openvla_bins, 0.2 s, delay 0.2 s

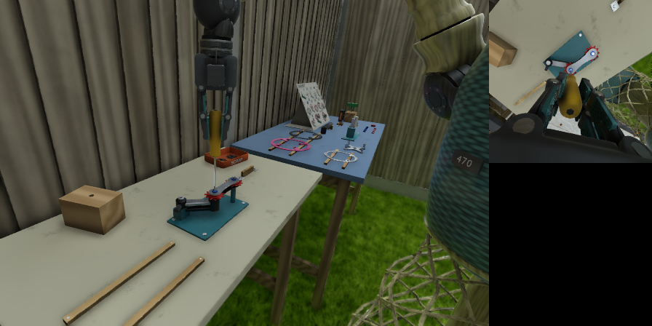R -63 -74 539, -6 93 37, 99 2 10, 24. Camera 369, 6 -92 -38

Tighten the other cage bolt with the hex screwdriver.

127 128 128 124 198 155 0
